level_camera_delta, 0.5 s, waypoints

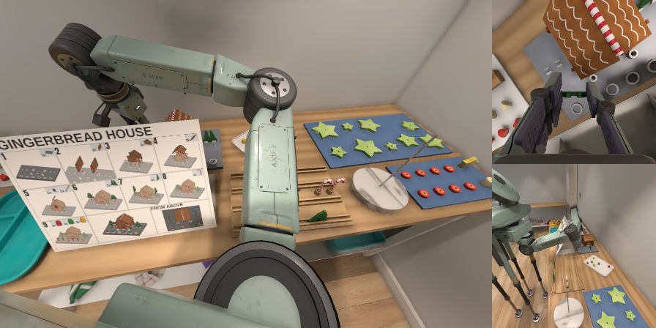R -316 345 433, -4 96 28, 90 16 -41, 31. Base. Head 13 50. Camera 1344, 0 77 64, 100 0 0

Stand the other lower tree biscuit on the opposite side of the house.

R453524527514460488498 B500500500
